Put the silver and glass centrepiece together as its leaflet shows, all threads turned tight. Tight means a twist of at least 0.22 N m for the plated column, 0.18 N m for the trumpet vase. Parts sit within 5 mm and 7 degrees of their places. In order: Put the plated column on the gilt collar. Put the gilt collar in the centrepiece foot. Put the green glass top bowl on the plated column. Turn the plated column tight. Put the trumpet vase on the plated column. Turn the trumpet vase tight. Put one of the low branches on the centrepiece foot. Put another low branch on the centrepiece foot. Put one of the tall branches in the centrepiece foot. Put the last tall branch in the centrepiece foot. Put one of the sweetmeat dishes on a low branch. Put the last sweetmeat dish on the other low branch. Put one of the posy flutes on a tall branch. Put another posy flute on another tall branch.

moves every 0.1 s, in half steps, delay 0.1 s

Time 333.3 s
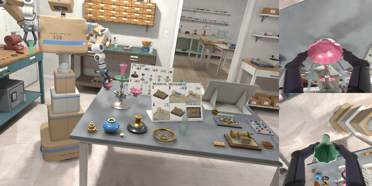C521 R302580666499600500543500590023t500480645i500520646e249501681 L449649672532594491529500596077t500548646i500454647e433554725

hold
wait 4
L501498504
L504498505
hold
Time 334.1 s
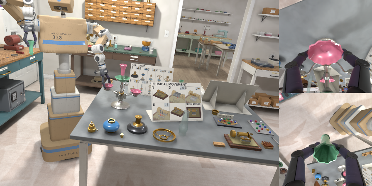C521 R302580666499600500543500590023t500480645i500520646e249501681 L450650672532594491529500596077t500548646i500454647e433556725

hold
hold
Lt500496500i500506500
L501498504500502500500t500499500i500501500
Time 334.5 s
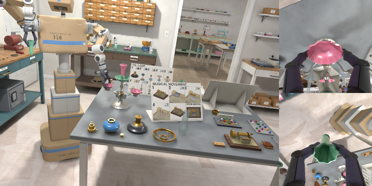C521 R302580666499600500543500590023t500480645i500520646e249501681 L450650672532594491529500596076t500548646i500455647e433556725

Lt500502500i500498500
L499496504t500504500i500496500
L497488505t500508500i500491500
L493478506500498500500t500514500i500483500
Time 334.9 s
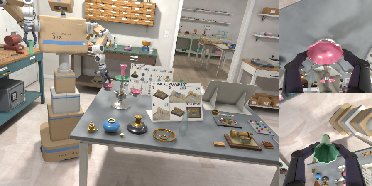C521 R302580666499600500543500590023t500480645i500520646e249501681 L450650672532594491530500595081t500550646i500452647e434556725

L490464507t500512500i500486500
L489454514
L507446531502500508500
L528450554504500515500
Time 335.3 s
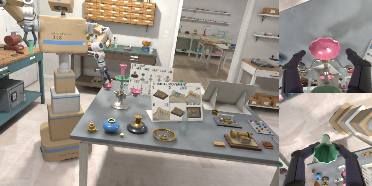C521 R302580666499600500543500590023t500480645i500520646e249501681 L448643673532594490529500596110t500564646i500437647e435551726

L551466575506500521500
L563484588507500523500
L567496593509500522500
L566502591508500521500
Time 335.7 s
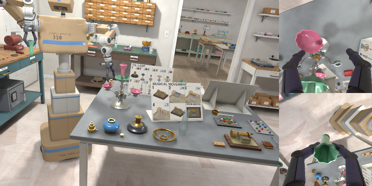C521 R302580666499600500543500590023t500480645i500520646e249501681 L457637687520598493529500596112t500564646i500436647e452545739

L564506592508500521500
L560510591506500521500
L547512576505498517500
L531512556505498511500
